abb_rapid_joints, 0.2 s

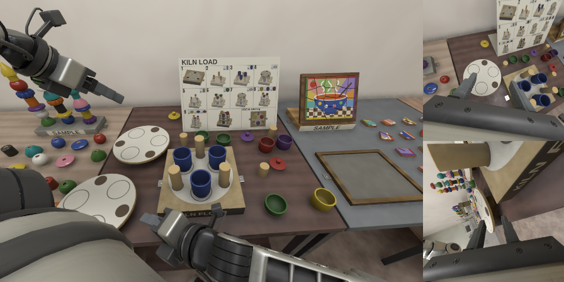R joints 46 3 -98 112 -157 36 114, 172 243 68, -6 90 -44, 4 -44 -90, 34. L joints 130 122 -92 131 -93 89 11, 302 468 276, 64 3 -77, 5 -100 0, 71. Torso joints 373. Base. Head 32 43. Camera 111 44 472, 63 39 -68, 53 -85 0
T_ROB_R: MoveAbsJ [46.0,3.4,-97.8,111.7,-156.9,36.1,114.4], vmax, fine, tool0;
T_ROB_R: g_MoveTo 34.2;
T_ROB_L: MoveAbsJ [130.1,121.6,-91.8,130.6,-93.0,89.0,11.1], vmax, fine, tool0;
T_ROB_L: g_MoveTo 71.3;
Set_torso [372.9];
Set_base [0.0,0.0,0.0];
Set_head [31.8,42.5];

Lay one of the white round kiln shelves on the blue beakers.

T_ROB_R: MoveAbsJ [36.6,-2.0,-97.3,105.7,-161.5,37.0,110.4], vmax, fine, tool0;
T_ROB_L: MoveAbsJ [130.1,121.6,-91.9,130.6,-93.1,88.9,11.1], vmax, fine, tool0;
Set_head [31.9,42.4];
